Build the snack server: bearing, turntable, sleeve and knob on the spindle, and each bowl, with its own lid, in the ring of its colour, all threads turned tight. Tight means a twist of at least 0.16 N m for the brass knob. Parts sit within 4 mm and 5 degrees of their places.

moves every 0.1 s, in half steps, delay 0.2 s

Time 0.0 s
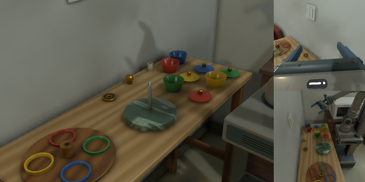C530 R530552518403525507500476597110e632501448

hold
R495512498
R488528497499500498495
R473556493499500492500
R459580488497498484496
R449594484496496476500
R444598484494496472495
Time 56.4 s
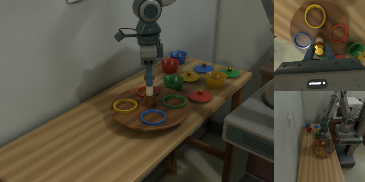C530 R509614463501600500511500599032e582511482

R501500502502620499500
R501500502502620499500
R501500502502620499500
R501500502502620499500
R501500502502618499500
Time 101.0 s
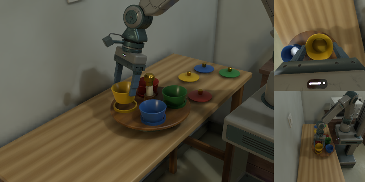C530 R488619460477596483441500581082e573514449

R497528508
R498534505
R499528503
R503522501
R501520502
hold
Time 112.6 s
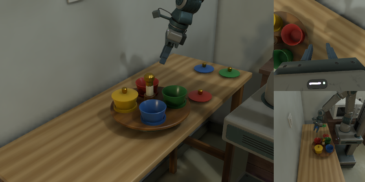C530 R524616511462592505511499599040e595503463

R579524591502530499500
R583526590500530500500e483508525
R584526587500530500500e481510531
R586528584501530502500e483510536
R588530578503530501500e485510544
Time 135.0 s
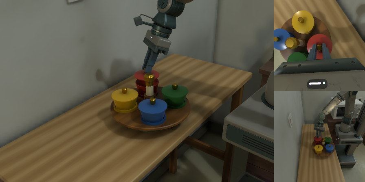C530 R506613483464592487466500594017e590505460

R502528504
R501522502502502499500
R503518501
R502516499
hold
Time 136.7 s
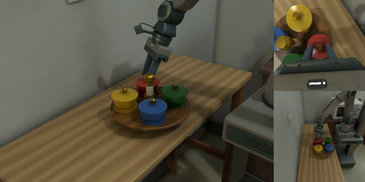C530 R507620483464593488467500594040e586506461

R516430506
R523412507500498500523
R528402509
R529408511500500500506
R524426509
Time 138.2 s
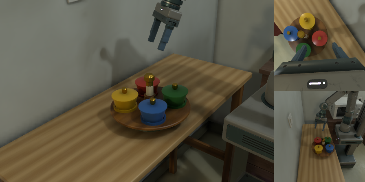C530 R515592486464593488467500594080e610500464

hold
hold
hold
hold
hold
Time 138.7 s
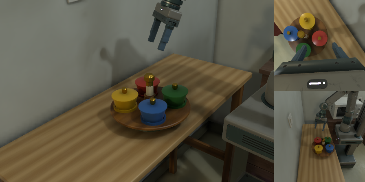C530 R515592486464593488467500594080e610500464

done
